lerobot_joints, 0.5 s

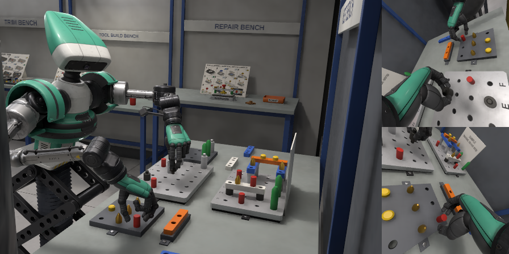R joints 48 71 -27 89 93 -69 -32, 552 -402 26, -1 0 -100, 79 61 -1, 32, tips 15 24 124, 24 71 125, 6 71 125, -10 40 66, -21 39 60. L joints 101 18 -85 89 77 -60 20, 546 -107 77, 0 0 -100, -60 80 0, 17, tips 14 -30 123, 24 -61 125, 6 -63 125, -10 -43 56, -22 -42 51. Torso joints 177. Base. Camera 953 -1227 504, -29 93 -24, 95 30 4
{"right_j1.pos": 48.5, "right_j2.pos": 70.8, "right_j3.pos": -27.4, "right_j4.pos": 88.9, "right_j5.pos": 93.1, "right_j6.pos": -68.5, "right_j7.pos": -31.6, "right_grip.pos": 33, "right_thumb_x.pos": 14.7, "right_thumb_y.pos": 23.5, "right_thumb_z.pos": 124.1, "right_index_x.pos": 23.8, "right_index_y.pos": 70.7, "right_index_z.pos": 125.3, "right_middle_x.pos": 5.9, "right_middle_y.pos": 70.5, "right_middle_z.pos": 125.0, "right_ring_x.pos": -9.7, "right_ring_y.pos": 39.9, "right_ring_z.pos": 66.0, "right_little_x.pos": -21.3, "right_little_y.pos": 39.2, "right_little_z.pos": 59.7, "left_j1.pos": 101.2, "left_j2.pos": 18.2, "left_j3.pos": -84.8, "left_j4.pos": 88.6, "left_j5.pos": 76.9, "left_j6.pos": -59.6, "left_j7.pos": 19.8, "left_grip.pos": 18, "left_thumb_x.pos": 13.6, "left_thumb_y.pos": -30.1, "left_thumb_z.pos": 123.5, "left_index_x.pos": 23.8, "left_index_y.pos": -61.2, "left_index_z.pos": 125.0, "left_middle_x.pos": 6.1, "left_middle_y.pos": -62.9, "left_middle_z.pos": 125.1, "left_ring_x.pos": -10.3, "left_ring_y.pos": -43.1, "left_ring_z.pos": 56.0, "left_little_x.pos": -22.1, "left_little_y.pos": -41.7, "left_little_z.pos": 50.7, "t1.pos": 176.7, "forward.pos": 0.0, "left.pos": 0.0, "turn_left.pos": 0.0}

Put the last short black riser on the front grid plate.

{"right_j1.pos": 48.4, "right_j2.pos": 70.7, "right_j3.pos": -27.4, "right_j4.pos": 88.8, "right_j5.pos": 93.1, "right_j6.pos": -68.5, "right_j7.pos": -31.6, "right_grip.pos": 33, "right_thumb_x.pos": 15.3, "right_thumb_y.pos": 23.6, "right_thumb_z.pos": 124.2, "right_index_x.pos": 23.7, "right_index_y.pos": 70.2, "right_index_z.pos": 125.3, "right_middle_x.pos": 6.7, "right_middle_y.pos": 70.1, "right_middle_z.pos": 124.9, "right_ring_x.pos": -9.8, "right_ring_y.pos": 40.1, "right_ring_z.pos": 65.3, "right_little_x.pos": -20.7, "right_little_y.pos": 39.3, "right_little_z.pos": 59.7, "left_j1.pos": 99.4, "left_j2.pos": 17.7, "left_j3.pos": -87.3, "left_j4.pos": 88.0, "left_j5.pos": 74.8, "left_j6.pos": -56.7, "left_j7.pos": 21.0, "left_grip.pos": 3, "left_thumb_x.pos": 15.4, "left_thumb_y.pos": -45.4, "left_thumb_z.pos": 118.8, "left_index_x.pos": 22.6, "left_index_y.pos": -53.6, "left_index_z.pos": 122.3, "left_middle_x.pos": 5.9, "left_middle_y.pos": -54.9, "left_middle_z.pos": 121.9, "left_ring_x.pos": -10.6, "left_ring_y.pos": -42.6, "left_ring_z.pos": 55.7, "left_little_x.pos": -21.6, "left_little_y.pos": -41.7, "left_little_z.pos": 51.0, "t1.pos": 177.4, "forward.pos": 0.0, "left.pos": 0.0, "turn_left.pos": 0.0}
